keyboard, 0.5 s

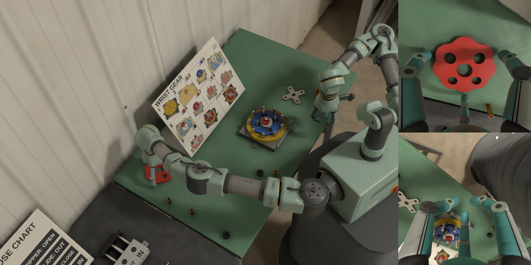R 325 1551 1083, 0 100 -1, -41 0 -91, 26, tips 0 -21 147, 18 10 146, -18 10 147. L -342 1656 957, 0 100 0, 94 0 33, 135, tips 0 76 146, 66 -38 147, -65 -38 146. Base. Camera 1676, -9 82 56, 99 11 0

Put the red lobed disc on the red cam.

L> f3 x6 thumb 0 -4 0 index -3 1 -1 middle 4 2 -1
